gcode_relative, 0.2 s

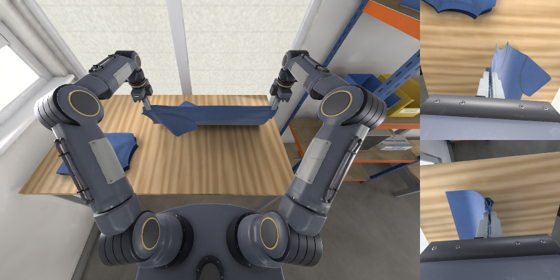R 603 -316 257, 0 0 -100, -100 0 0, 4. L 604 305 256, 0 0 -100, 100 0 0, 4. Base. Head 0 54. Camera 47 0 754, 58 0 -82, 0 -100 0

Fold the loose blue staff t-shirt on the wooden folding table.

T1 G91 G1 X1.9 Y-0.3 Z4.2 A0.0 B0.0 C0.0 S1.6
T2 G91 G1 X2.0 Y0.7 Z4.2 A0.0 B0.0 C0.0 S0.9
